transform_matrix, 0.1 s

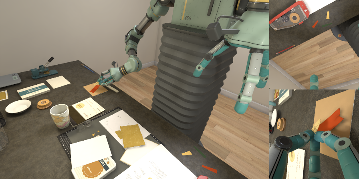R 405 -376 61, 67 -55 -50, -39 32 -87, 0, tips 0 -9 148, 5 5 148, -6 5 148. L 449 300 372, 0 0 -100, 0 -100 0, 142, tips 0 82 147, 71 -41 147, -71 -41 147. Camera 812 367 531, -58 -61 -53, -75 66 5
right matrix: -0.634 -0.385 0.671 0.405 -0.774 0.320 -0.547 -0.376 -0.004 -0.865 -0.501 0.061; gripper: 0.000; thumb: 0.000 -0.009 0.148; index: 0.005 0.005 0.148; middle: -0.006 0.005 0.148
left matrix: 1.000 0.000 -0.002 0.449 0.000 -1.000 0.001 0.300 -0.002 -0.001 -1.000 0.372; gripper: 0.142; thumb: 0.000 0.082 0.147; index: 0.071 -0.041 0.147; middle: -0.071 -0.041 0.147

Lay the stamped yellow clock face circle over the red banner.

right matrix: -0.770 -0.318 0.553 0.414 -0.638 0.387 -0.666 -0.389 -0.002 -0.866 -0.501 0.050; thumb: 0.000 0.004 0.141; index: -0.008 -0.005 0.139; middle: 0.007 -0.004 0.140
left matrix: 1.000 0.000 -0.001 0.449 0.000 -1.000 0.001 0.300 -0.001 -0.001 -1.000 0.372
